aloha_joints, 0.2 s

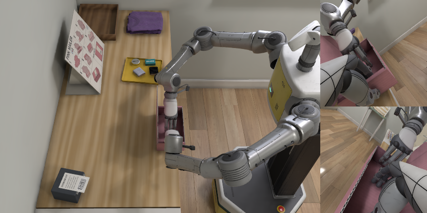R joints 61 43 -70 83 -78 50 131, 586 -38 798, 1 1 -100, 6 100 1, 72, tips 11 7 134, 25 96 135, 6 94 135, -12 96 132. L joints 82 54 -110 88 -30 33 94, 587 114 810, 1 -4 -100, 2 100 -4, 3, tips 17 -42 132, 24 -61 134, 6 -62 134, -12 -63 130. Torso joints 659. Base. Camera 727 1114 2292, -4 -65 -76, -100 3 3
[1.425, 0.950, -1.920, 1.544, -0.520, 0.572, 1.642, 0.03, 0.017, -0.042, 0.132, 0.024, -0.061, 0.134, 0.006, -0.062, 0.134, -0.012, -0.063, 0.130, 1.065, 0.759, -1.224, 1.445, -1.364, 0.871, 2.294, 0.69, 0.011, 0.007, 0.134, 0.025, 0.096, 0.135, 0.006, 0.094, 0.135, -0.012, 0.096, 0.132, 0.659, 0.000, 0.000, 0.000]

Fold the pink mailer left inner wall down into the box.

[1.404, 0.931, -1.922, 1.521, -0.518, 0.571, 1.630, 0.00, 0.021, -0.071, 0.119, 0.022, -0.046, 0.128, 0.006, -0.055, 0.131, -0.012, -0.061, 0.129, 1.054, 0.751, -1.226, 1.428, -1.356, 0.877, 2.275, 0.76, 0.010, 0.003, 0.134, 0.025, 0.097, 0.136, 0.007, 0.100, 0.136, -0.012, 0.096, 0.132, 0.657, 0.000, 0.000, 0.000]
